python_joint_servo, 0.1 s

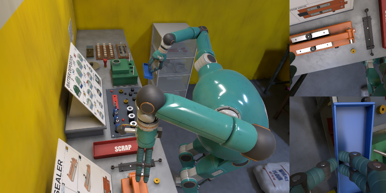R joints 140 121 -100 140 95 -75 40, 394 -340 123, 35 6 -93, 93 12 36, 0, tips 0 -8 145, 12 7 146, -12 7 146. L joints 40 132 1 87 -50 104 -81, 393 464 301, 0 0 -100, 0 -100 0, 126, tips 0 75 145, 12 -74 147, -12 -74 147. Torso joints 378. Base. Camera 397 858 862, 2 -78 -63, -99 -8 7
right.servo_j([2.437, 2.117, -1.743, 2.446, 1.653, -1.305, 0.701])
right.gripper.move(0.000)
right.move_thumb(0.000, -0.008, 0.145)
right.move_index(0.012, 0.007, 0.146)
right.move_middle(-0.012, 0.007, 0.146)
left.servo_j([0.694, 2.295, 0.015, 1.511, -0.881, 1.816, -1.414])
left.gripper.move(0.126)
left.move_thumb(0.000, 0.075, 0.145)
left.move_index(0.012, -0.074, 0.147)
left.move_middle(-0.012, -0.074, 0.147)
torso.move(0.378)
base.move(0.000, 0.000, 0.000)

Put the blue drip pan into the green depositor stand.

right.servo_j([2.390, 2.244, -1.853, 2.342, 1.601, -1.159, 0.388])
right.move_thumb(0.000, 0.011, 0.134)
right.move_index(0.012, -0.008, 0.138)
right.move_middle(-0.012, -0.008, 0.139)
left.servo_j([0.689, 2.297, 0.017, 1.511, -0.882, 1.815, -1.415])
